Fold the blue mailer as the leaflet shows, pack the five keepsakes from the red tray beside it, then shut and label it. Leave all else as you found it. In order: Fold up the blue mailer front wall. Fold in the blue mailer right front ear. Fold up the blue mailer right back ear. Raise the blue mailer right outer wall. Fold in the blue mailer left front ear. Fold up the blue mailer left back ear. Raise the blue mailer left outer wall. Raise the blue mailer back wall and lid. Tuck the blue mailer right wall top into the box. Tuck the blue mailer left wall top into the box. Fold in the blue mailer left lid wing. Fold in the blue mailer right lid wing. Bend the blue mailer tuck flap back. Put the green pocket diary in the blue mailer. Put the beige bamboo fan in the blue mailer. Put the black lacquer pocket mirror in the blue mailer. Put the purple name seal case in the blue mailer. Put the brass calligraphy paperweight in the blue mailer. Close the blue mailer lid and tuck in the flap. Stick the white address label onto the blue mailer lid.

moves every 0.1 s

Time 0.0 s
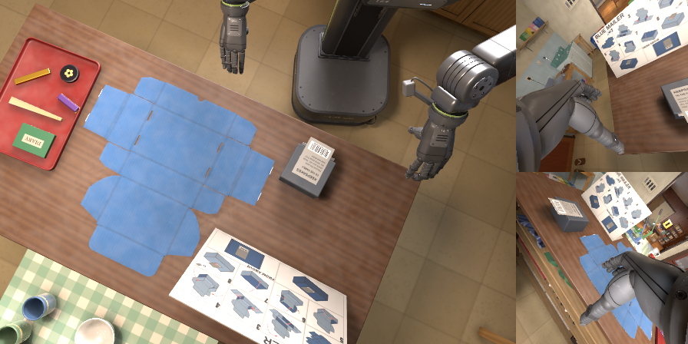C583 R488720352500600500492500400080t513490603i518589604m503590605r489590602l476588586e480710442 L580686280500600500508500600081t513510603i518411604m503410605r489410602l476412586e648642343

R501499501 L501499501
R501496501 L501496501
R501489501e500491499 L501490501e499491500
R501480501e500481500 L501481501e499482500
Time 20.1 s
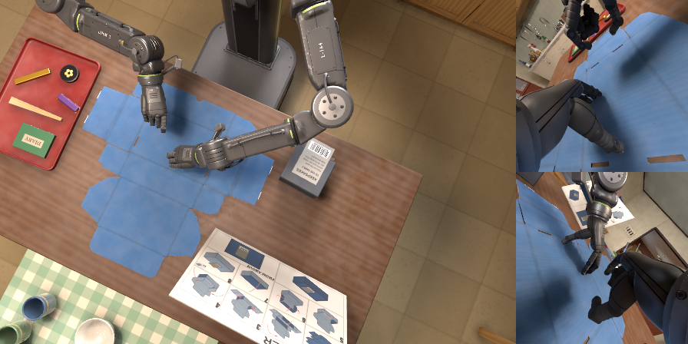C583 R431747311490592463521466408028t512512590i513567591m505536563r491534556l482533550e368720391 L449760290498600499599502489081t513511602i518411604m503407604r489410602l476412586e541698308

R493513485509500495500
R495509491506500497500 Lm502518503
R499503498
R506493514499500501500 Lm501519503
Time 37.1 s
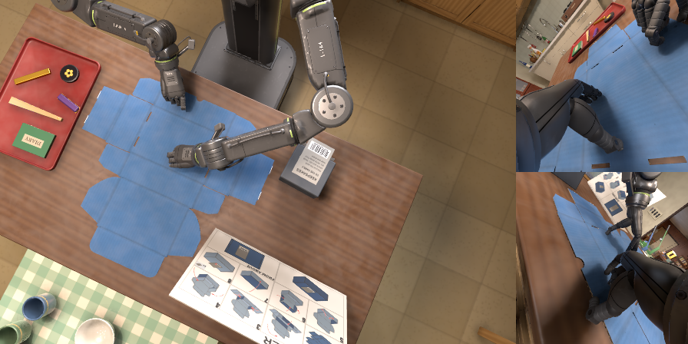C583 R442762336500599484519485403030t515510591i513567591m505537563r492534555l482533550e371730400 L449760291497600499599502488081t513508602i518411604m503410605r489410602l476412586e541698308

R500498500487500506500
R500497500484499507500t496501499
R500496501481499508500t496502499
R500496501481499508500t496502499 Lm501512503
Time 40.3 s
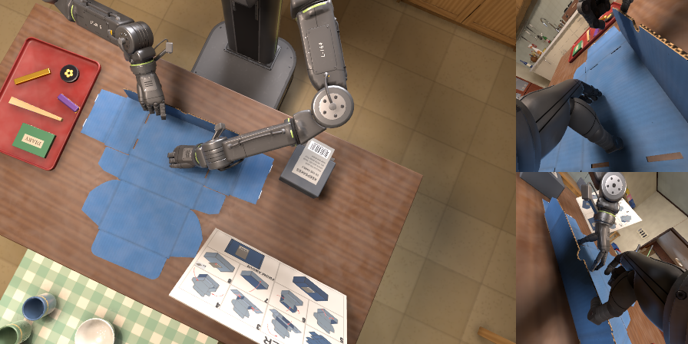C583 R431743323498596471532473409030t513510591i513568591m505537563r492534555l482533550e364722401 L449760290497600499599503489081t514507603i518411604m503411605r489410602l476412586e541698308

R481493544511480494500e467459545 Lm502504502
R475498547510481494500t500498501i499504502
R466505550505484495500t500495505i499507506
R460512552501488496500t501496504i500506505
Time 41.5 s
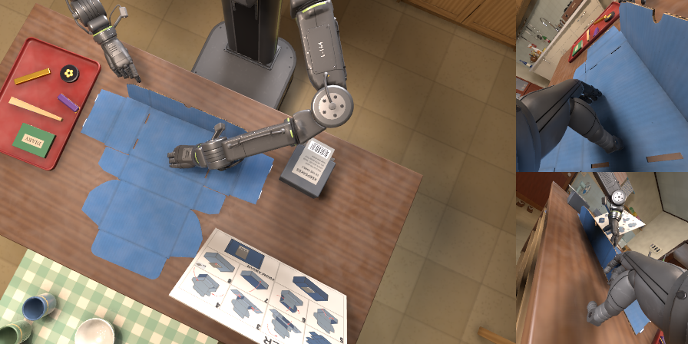C583 R407757353517594470547466419038t513505596i513574597m505537563r492534555l482533550e354697444 L449760290498600499599502489081t514507602i518411604m503411605r489410602l476412586e541698308

R500500499500500500500
Lm502501502
hold
hold
hold
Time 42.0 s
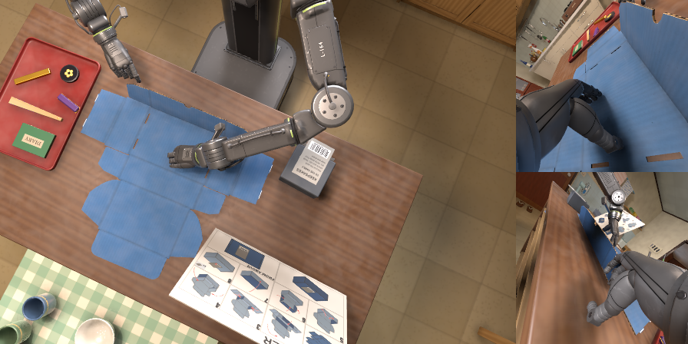C583 R407757353517594470547466419038t513505596i513574597m505537563r492534555l482533550e354697444 L449760290497600499599503489081t514506603i518411604m503411605r489410602l476412586e541698308

hold
hold
Lm502500502
hold
Lt499500500
hold
Lm502500501
hold
hold
hold
Lm502499501
hold
hold
hold
hold
hold
hold
hold
hold
Lm502498501
hold
hold
hold
hold
hold
Lt498500500
hold
hold
hold
hold
Lm501498501
hold
Lm501497501
hold
hold
hold
Lm502497500
hold
hold
hold
Lm502497501
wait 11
Lm502497501
hold
hold
hold
hold
hold
hold
hold
R499500498
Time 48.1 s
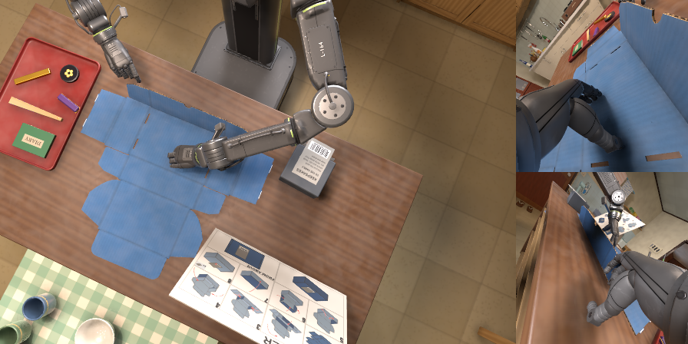C583 R407757353517594470547466419038t513505596i513574597m505537563r492534555l482533550e354697444 L449760291498600499599502489081t513506603i518411604m503410605r489410602l476412586e541698308

R494497490
R489493480
R488491472501506498500
R490489468502513497500
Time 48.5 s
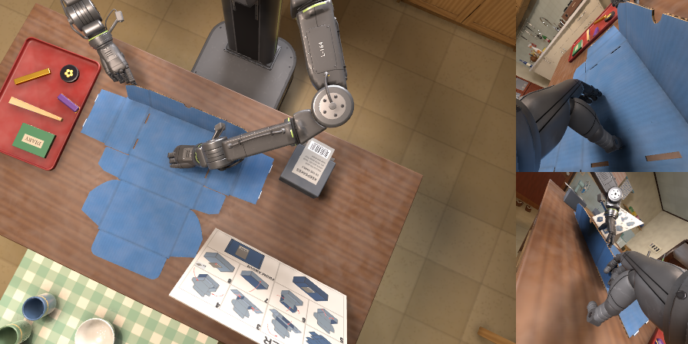C583 R404756348517594471546466418038t513505596i513574597m505537563r492534555l482533550e353698441 L450760291498600499599502489081t513506603i518411604m503410605r489410602l476412586e541698308

R496490468502519494500
R502491470502522491500i499500500
R509492472502522488500
R515492475502521487500
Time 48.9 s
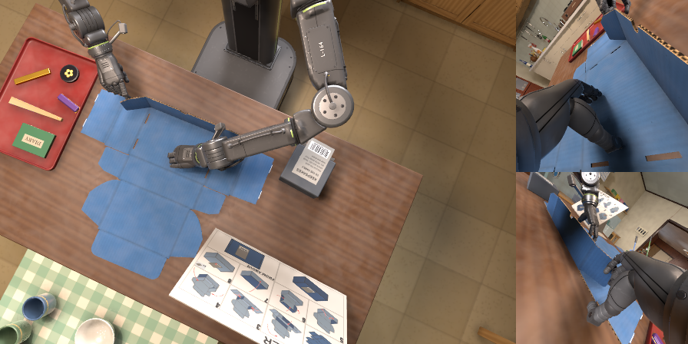C583 R404753338519593470523466409037t513505596i513573597m505537563r492534555l482533550e354706436 L450760291498600499599502489081t513506603i518411604m503410605r489410602l476412586e541698308

R522492478502520485500e510534481 Lm503496501
R528492481501519484500i500502500
R532493487500516484500i500503500
R533495492499514484500
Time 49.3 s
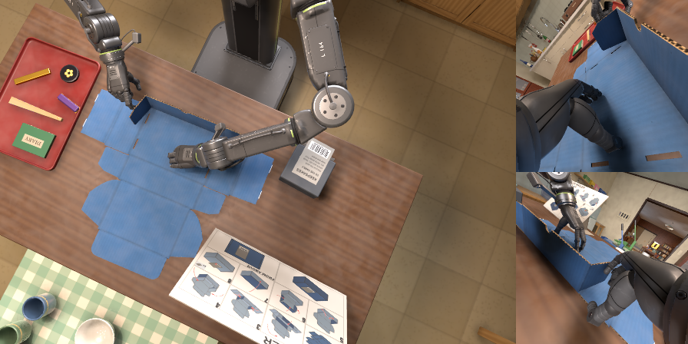C583 R413750331529590466496466406037t513505596i512573597m505537563r492534555l482533550e358718429 L450760290497600499599502490081t514506603i518411604m504410605r489410602l476412586e542698308

R532497498498511485500
R529498501498508487500t500502497i501498497 Lm502496501
R523500502498504491500t500504495i501495495
R516501501t500504495i501495495
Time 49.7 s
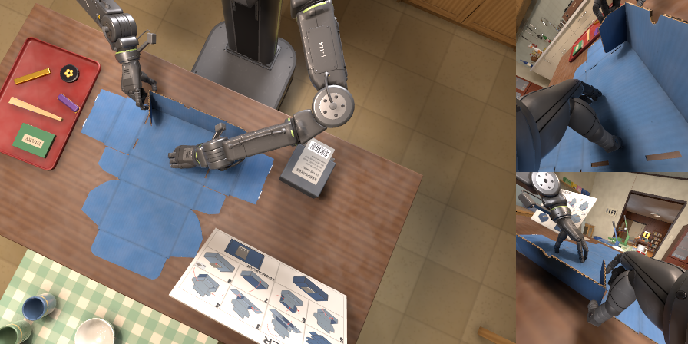C583 R422749330538584461481466408036t513506595i512573595m505537563r492534555l482533550e364728428 L450759290497600499599503490081t514506603i518411604m504410606r489410602l476412586e542698308

R511502500t500504497i500495498
R508502499t500505498i500495499 Lm502497500
R507502499i501495500
R507502499t501506500i500501500 Lm501497500
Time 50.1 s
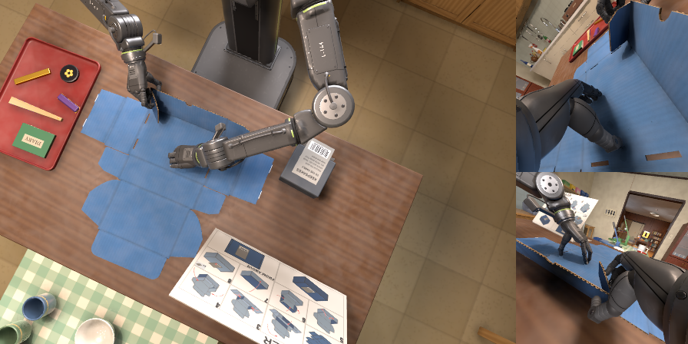C583 R427749330540583460480465408026t513512590i513566591m505537562r492534555l482533550e366731427 L450759290497600499599503489081t514506603i518411604m504410606r489410602l476412586e542698308

R506501500i500502500
R505501499 Lm501497500
R505501499t500499500i500497500
R505501499t500507498i501489497m500500498r500500498l500500499
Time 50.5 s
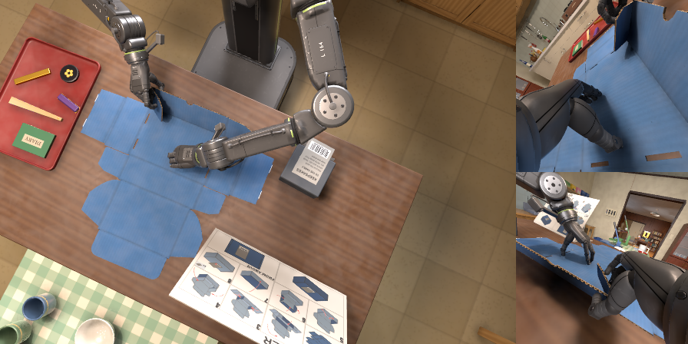C583 R428750330540583460480466408024t513516591i513567591m505537562r492534555l482533550e367733426 L450760290498600499599502489081t514506603i518411604m503410605r489410602l476412586e541698308

R505502499t501516495i503481493m500500497l501500498
R505502500t502523492i504478489r500500497
R504501500i503486494m500500497l501500498
R504501500t504518493i502489497r500500498l500500498
